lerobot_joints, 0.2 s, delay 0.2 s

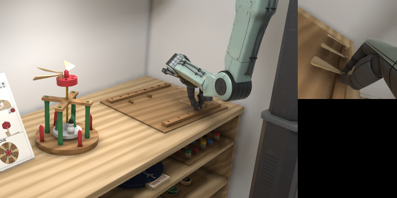R joints 16 2 89 -46 -87 82, 448 -262 49, -7 -15 -99, -13 -98 15, 0, tips 20 43 149, 22 65 151, 8 53 89, -13 49 79. Torso joints 818. Base. Camera -594 1101 726, 66 -66 -36, -69 -72 7
{"j1.pos": 15.6, "j2.pos": 2.0, "j3.pos": 89.3, "j4.pos": -45.7, "j5.pos": -87.2, "j6.pos": 81.8, "grip.pos": 0, "thumb_x.pos": 19.6, "thumb_y.pos": 42.7, "thumb_z.pos": 148.6, "index_x.pos": 22.0, "index_y.pos": 65.5, "index_z.pos": 150.7, "middle_x.pos": 7.8, "middle_y.pos": 52.6, "middle_z.pos": 89.4, "ring_x.pos": -13.3, "ring_y.pos": 48.6, "ring_z.pos": 79.5, "t1.pos": 818.0, "forward.pos": 0.0, "left.pos": 0.0, "turn_left.pos": 0.0}

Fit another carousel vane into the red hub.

{"j1.pos": 15.6, "j2.pos": 1.9, "j3.pos": 94.1, "j4.pos": -45.6, "j5.pos": -90.4, "j6.pos": 78.5, "grip.pos": 0, "thumb_x.pos": 20.7, "thumb_y.pos": 58.2, "thumb_z.pos": 142.5, "index_x.pos": 24.3, "index_y.pos": 50.3, "index_z.pos": 143.8, "middle_x.pos": 7.8, "middle_y.pos": 52.6, "middle_z.pos": 85.4, "ring_x.pos": -13.3, "ring_y.pos": 48.6, "ring_z.pos": 75.5, "t1.pos": 818.0, "forward.pos": -0.1, "left.pos": 0.0, "turn_left.pos": 0.0}
